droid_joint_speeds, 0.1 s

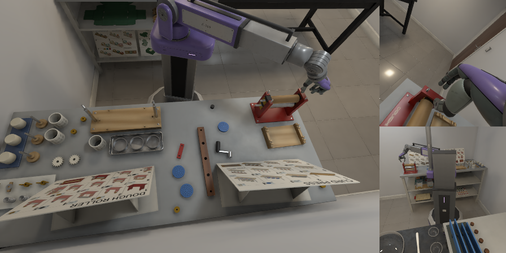R joints -64 95 175 27 -67 -46, 291 695 1054, -1 2 -100, -27 96 2, 32, tips 15 24 122, 23 70 123, 6 71 123, -8 30 76, -18 32 68. Torso joints 696. Base. Camera 905 173 1705, -44 -1 -90, -16 99 7

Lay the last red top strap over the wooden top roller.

[0.00, 0.00, 0.000, 0.00, 0.00, 0.00, 0.66, 0.000, 0.000, 0.000, 0.000, 0.000, 0.000, 0.000, 0.000, 0.000, -0.009, 0.005, 0.011, 0.000, 0.000, 0.000, 0.000, 0.000, 0.000, 0.00]
